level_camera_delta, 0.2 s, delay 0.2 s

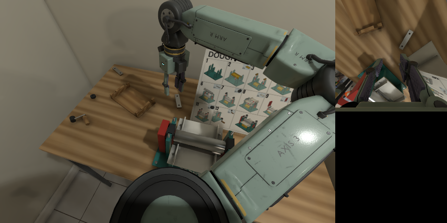R 21 382 413, 0 100 -2, 84 1 54, 44. Base. Head 2 52. Camera 1340, 0 79 62, 100 0 0

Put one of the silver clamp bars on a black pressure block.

R520547553502536499500 B500500500
